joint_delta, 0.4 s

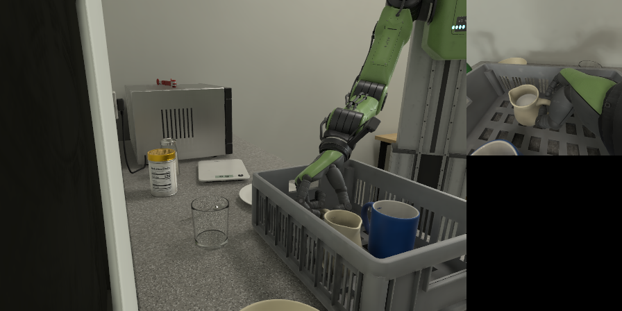R joints 30 12 59 -40 62, 705 -286 90, 46 34 -82, 62 -79 2, 15, tips 17 26 106, 17 68 108, 6 43 74, -10 40 66. Torso joints 913. Camera 1246 -238 362, -88 -39 -27, -40 92 -1

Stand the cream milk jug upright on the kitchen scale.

R501500493507500492t500504500i501493500m500500500r500500500
